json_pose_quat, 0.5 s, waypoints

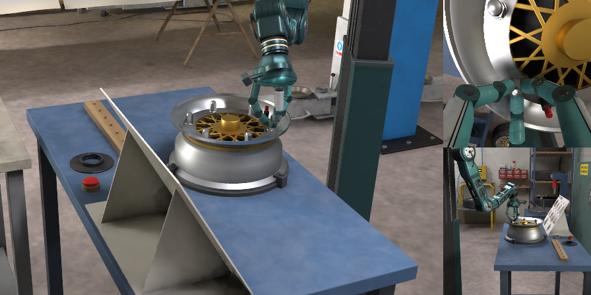R 163 439 132, 0 -1 -100, 25 -97 0, 10, tips 0 -14 152, 12 7 152, -12 7 151. Base. Camera 265 2001 813, 1 -90 -44, -100 -3 4
{"arm": {"position": [0.163, 0.439, 0.132], "rotation": [0.003, 0.992, 0.124, -0.003], "gripper": 0.010, "thumb": [0.000, -0.014, 0.152], "index": [0.012, 0.007, 0.152], "middle": [-0.012, 0.007, 0.151]}, "base": [0.000, 0.000, 0.000]}

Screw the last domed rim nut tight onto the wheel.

{"arm": {"position": [0.162, 0.439, 0.141], "rotation": [0.002, 0.972, 0.236, -0.003], "gripper": 0.016, "thumb": [0.000, -0.017, 0.152], "index": [0.014, 0.009, 0.152], "middle": [-0.015, 0.009, 0.152]}}
